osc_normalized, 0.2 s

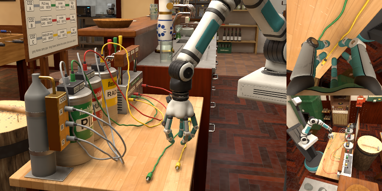R 275 481 66, 1 -2 -100, -100 -1 -1, 49, tips 0 -32 147, 31 -10 147, 19 26 146, -19 26 147, -31 -10 147. Base. Camera -279 1492 547, 56 -79 -27, -82 -58 0

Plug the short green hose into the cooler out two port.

[0.077, -0.137, 0.000, -0.012, -0.018, -0.230, 0.38, 0.000, 0.000, 0.000, 0.000, 0.000, 0.000, 0.000, 0.000, 0.000, 0.000, 0.000, 0.000, 0.000, 0.000, 0.000, 0.000, 0.000, 0.000]
